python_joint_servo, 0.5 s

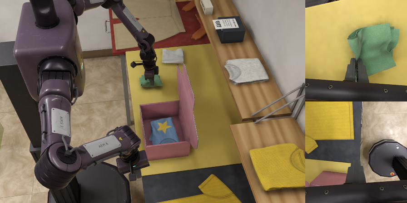R joints -10 98 -27 133 -47 -24 27, 301 -335 237, 17 0 -99, -98 -10 -17, 0. L joints 66 48 -121 75 -33 -6 103, 450 337 46, 10 -2 -99, 27 96 0, 3. Torso joints 945. Base. Camera 272 -982 1397, 9 65 -75, 99 -14 -1
right.servo_j([-0.173, 1.702, -0.479, 2.316, -0.826, -0.419, 0.472])
right.gripper.move(0.000)
left.servo_j([1.155, 0.837, -2.106, 1.304, -0.583, -0.101, 1.801])
left.gripper.move(0.003)
torso.move(0.945)
base.move(0.000, 0.000, 0.000)

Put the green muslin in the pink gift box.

right.servo_j([-0.174, 1.700, -0.478, 2.315, -0.827, -0.419, 0.471])
left.servo_j([1.200, 0.890, -2.095, 1.365, -0.628, -0.107, 1.791])
left.gripper.move(0.000)
